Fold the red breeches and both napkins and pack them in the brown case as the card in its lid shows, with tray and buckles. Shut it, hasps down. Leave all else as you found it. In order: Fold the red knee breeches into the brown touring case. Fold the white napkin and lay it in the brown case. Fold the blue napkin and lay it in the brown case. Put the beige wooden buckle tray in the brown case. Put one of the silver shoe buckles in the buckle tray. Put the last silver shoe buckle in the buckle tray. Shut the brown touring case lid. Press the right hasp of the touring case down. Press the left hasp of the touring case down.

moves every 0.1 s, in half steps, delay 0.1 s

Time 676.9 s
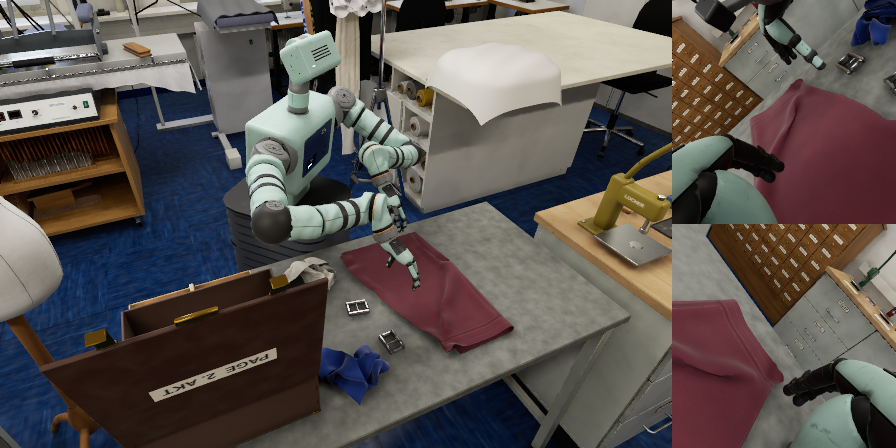C537 R538700458504600503564500423081t513489603i518589604m504590605e460637434 L536697515500600499440500580081t513511603i518411604m504411606e560681592

R496476512498484501500 L554480559500484500500
R496478512498486501500 L553482561500484500500e518490561
R495480515500486500500 L553482564502482499500e514490562
R495480515499486503500 L552484567502482499500
R497480514499486503500 L550484568500484500500
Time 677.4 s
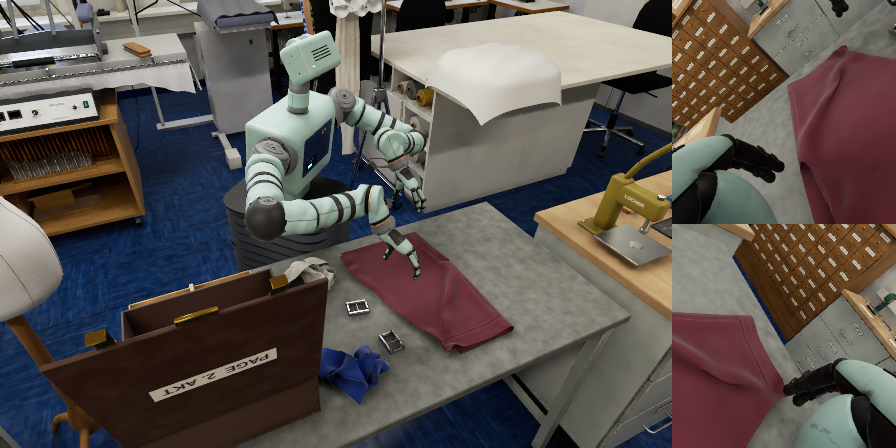C537 R537694461503600503575499434081t513489603i518589604m504590605e457635434 L552693531500600500428500570081t513511603i518411604m504411606e566677609

R497482514498486501500 L550486572500484500500
R494484513498486501500 L550488575502484499500e498490578
R494486513498486501500 L549490578502484499500e491492578
R496486512498486501500 L548490581502482499500e486490581
R495488510498486501500 L548490583502482499500e480490582
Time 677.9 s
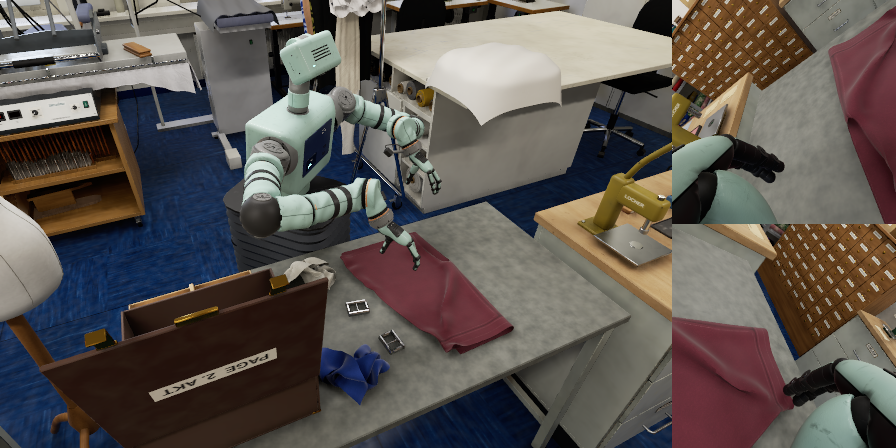C537 R536690464501600501583500444081t513489603i518589604m504590605e455633434 L566690551500600499419501558081t513511603i518411604m504411606e566674632

R493490511500486500500 L545492583500484500500e472492582
R493494511500488500500 L542496577500486500500e470492574
R495494510498490501500 L537496569502488499500e472492561
R497496507498492501500 L527496553502490499500e476494545
R498498504500494500500 L517496536502492499500e483496529
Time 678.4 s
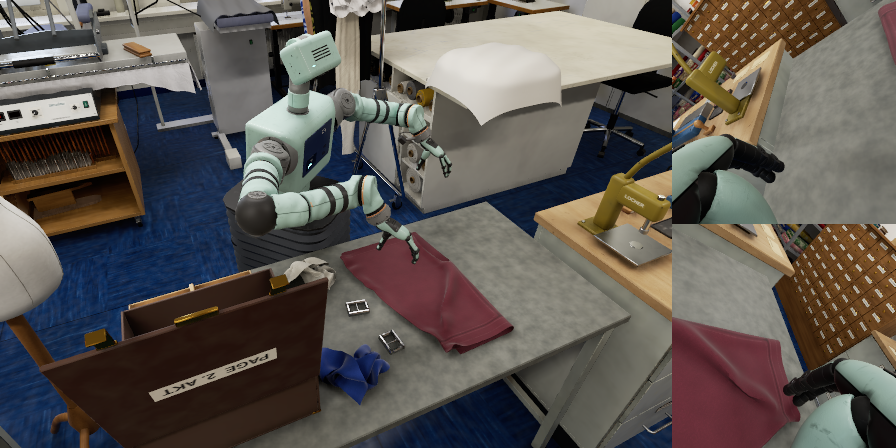C537 R535689467500600500589500455081t513489603i518589604m504590605e453632434 L578688573500600500411500546081t513511603i518411604m504411606e558671654

R497498502 L509498518
hold
L498496501500500500500
hold
L498498501
